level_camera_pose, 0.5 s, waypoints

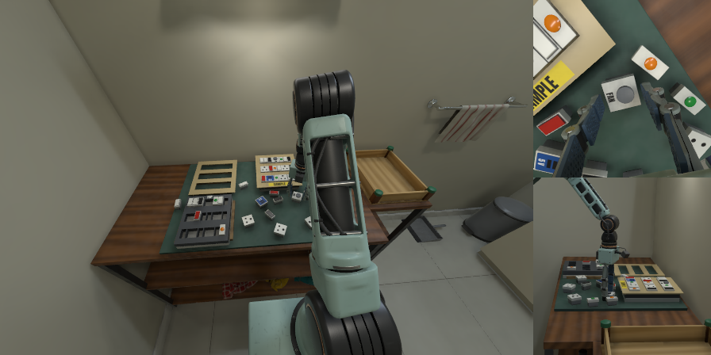R 146 650 548, 0 100 -1, 94 0 -34, 57. Base. Camera 709, 0 70 71, 100 0 0
R536662387500600499594500466057 B500500500

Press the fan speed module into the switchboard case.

R536663387500600500594500466033
